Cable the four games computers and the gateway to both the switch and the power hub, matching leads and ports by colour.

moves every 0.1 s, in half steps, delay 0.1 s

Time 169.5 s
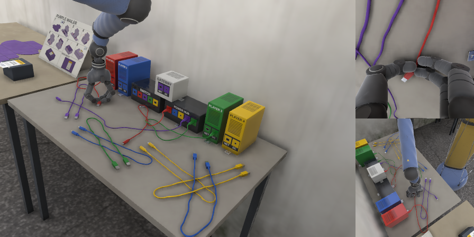C530 R421666568500600500581500559000t500492655i515515656m485509658e467534480

R497484497t500505498i500499501m500492498
R499476497t500503499i500500501m500493498
R499468497t500502499i500501501m500495498
R499462497t500501500i500502502m500496499
R498460499t500501500
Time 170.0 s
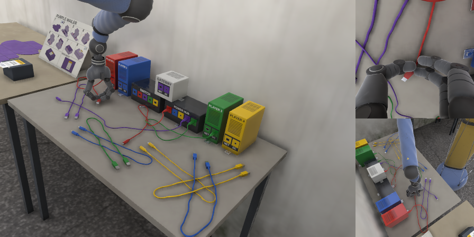C530 R421662568500600500581500559000t500491657i515516658m485509660e468533480

R498462499
R499468497
R499476497
hold
hold
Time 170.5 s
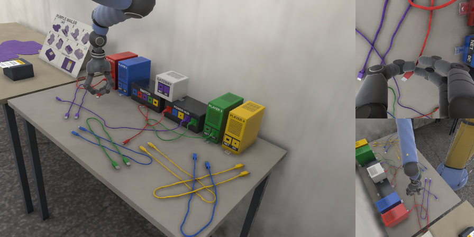C530 R421654568500600500581500559000t500491658i515517659m485508661e470529479

hold
hold
R499494496500492500500
R504490493500482500500
R512486489500466500500e506486502
R517482485498452499500e511478497
